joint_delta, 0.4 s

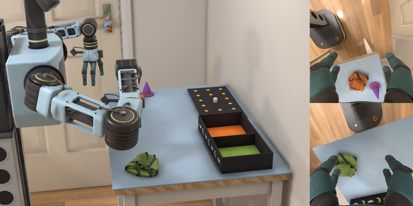R joints 74 43 -73 133 85 -102 14, 325 -105 99, 0 0 -100, 29 96 0, 107, tips 19 -62 131, 19 62 131, -19 62 131, -19 -61 131. L joints 101 132 -94 139 88 -98 -101, 216 449 99, 1 0 -100, 32 95 0, 108, tips 19 63 131, 19 -61 131, -19 -62 131, -19 62 131. Torso joints 603. Base. Camera 224 -1644 861, 11 91 -39, 99 -13 -3

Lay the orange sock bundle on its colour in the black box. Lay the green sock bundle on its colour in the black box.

R511498491499504506530501t500500500i500501500m500501500r500500500 L500508501501500496470501t500500500i500500500m500500500r500500500 B500500500
